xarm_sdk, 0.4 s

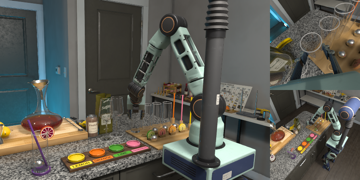R 557 -27 1028, 58 -41 -70, -58 -81 -1, 57. Base. Camera -521 728 1397, 81 -56 -16, -57 -82 2
arm.set_servo_cartesian([557.1, -27.1, 1027.6, -179.5, -45.7, -36.1])
arm.set_gripper_position(352)
base.move(0.0, 0.0, 0.0)

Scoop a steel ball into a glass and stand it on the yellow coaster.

arm.set_servo_cartesian([530.6, -18.1, 1074.2, -182.8, -36.6, -31.3])
arm.set_gripper_position(293)
base.move(-0.1, 0.0, 0.0)
